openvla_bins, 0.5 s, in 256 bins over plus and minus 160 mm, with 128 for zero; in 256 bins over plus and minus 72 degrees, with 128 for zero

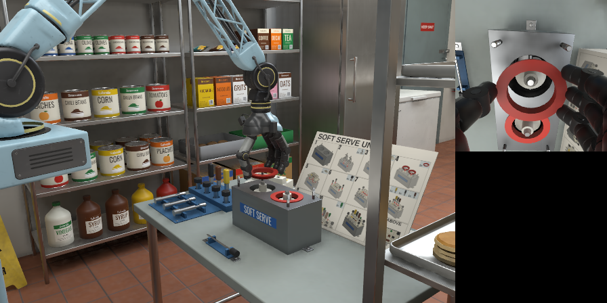R 106 51 1222, 4 97 25, 83 -17 54, 88, tips 0 -56 176, 30 46 178, 0 55 178, -30 48 178. Base. Camera 527, -3 -97 -23

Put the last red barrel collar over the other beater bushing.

127 153 133 128 128 127 122 128 128 128 128 128 128 128 128 128 128 128 128 128 128 128
